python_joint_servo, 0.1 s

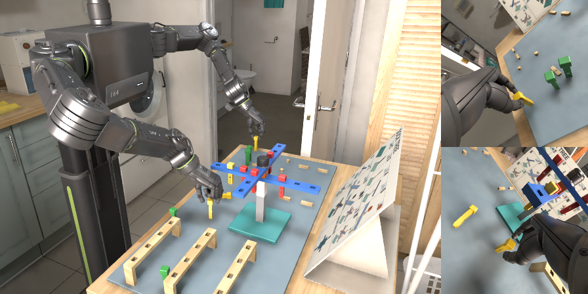R joints 83 37 -123 117 22 -54 93, 446 -78 915, 0 0 -100, 93 35 0, 18, tips 13 18 104, 13 61 106, 5 36 63, -9 33 56, -18 33 50. L joints 83 87 -123 120 23 -35 74, 406 378 925, 0 0 -100, -100 -4 0, 5, tips 13 -27 105, 13 -53 105, 5 -36 62, -8 -34 55, -18 -32 50. Torso joints 833. Base. Camera 860 -811 1476, -41 80 -43, 89 45 -2
right.servo_j([1.447, 0.640, -2.144, 2.050, 0.378, -0.945, 1.616])
right.gripper.move(0.018)
right.move_thumb(0.013, 0.018, 0.104)
right.move_index(0.013, 0.061, 0.106)
right.move_middle(0.005, 0.036, 0.063)
right.move_ring(-0.009, 0.033, 0.056)
right.move_little(-0.018, 0.033, 0.050)
left.servo_j([1.454, 1.523, -2.148, 2.091, 0.401, -0.617, 1.296])
left.gripper.move(0.005)
left.move_thumb(0.013, -0.027, 0.105)
left.move_index(0.013, -0.053, 0.105)
left.move_middle(0.005, -0.036, 0.062)
left.move_ring(-0.008, -0.034, 0.055)
left.move_little(-0.018, -0.032, 0.050)
torso.move(0.833)
base.move(0.000, 0.000, 0.000)

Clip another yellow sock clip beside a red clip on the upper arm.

right.servo_j([1.446, 0.641, -2.144, 2.049, 0.379, -0.943, 1.615])
right.move_little(-0.017, 0.033, 0.049)
left.servo_j([1.509, 1.454, -2.085, 2.148, 0.524, -0.755, 1.260])
left.gripper.move(0.000)
left.move_thumb(0.014, -0.039, 0.101)
left.move_index(0.015, -0.042, 0.101)
left.move_middle(0.005, -0.036, 0.059)
left.move_ring(-0.008, -0.034, 0.054)
left.move_little(-0.017, -0.032, 0.048)
